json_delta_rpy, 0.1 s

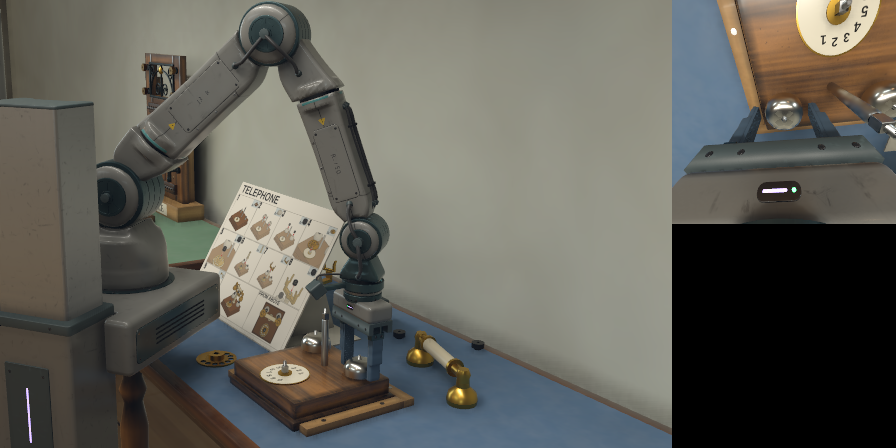R 105 -423 65, 0 1 -100, 62 79 0, 68. Base. Camera -1119 -805 606, 92 32 -23, 34 -94 2

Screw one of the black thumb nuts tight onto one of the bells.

{"arm": {"position": {"x": 2.0, "y": -0.6, "z": 16.0}, "rotation": {"roll": 0.0, "pitch": 0.0, "yaw": 1.0}}}
